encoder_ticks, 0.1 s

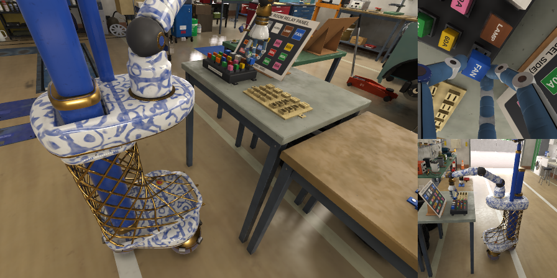R joints -39 56 -56 73 46 75 -17, 614 97 946, -1 0 -100, 100 1 -1, 15, tips 0 -35 146, 4 2 146, -5 2 146. Torso joints 532. Base. Camera -129 -655 1254, 44 64 -63, 85 -52 7
1600,2689,1406,2877,2574,2896,1850,15,0,-35,146,4,2,146,-5,2,146,532,0,0,2048

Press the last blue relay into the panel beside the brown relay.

1601,2694,1412,2883,2577,2885,1847,31,0,-8,134,-27,-15,115,27,-16,115,532,0,0,2048
